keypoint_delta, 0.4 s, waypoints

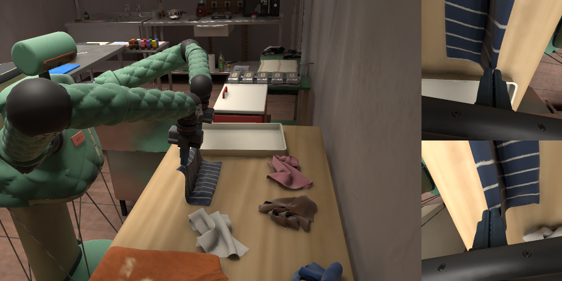R -119 603 1025, -14 99 2, 97 14 -19, 1. L -81 602 1221, -13 99 3, -97 -14 19, 1. Base. Camera 746, -2 46 89, 100 4 0

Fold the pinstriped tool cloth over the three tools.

R560502487481494504472496506 L561502490481494502471496504
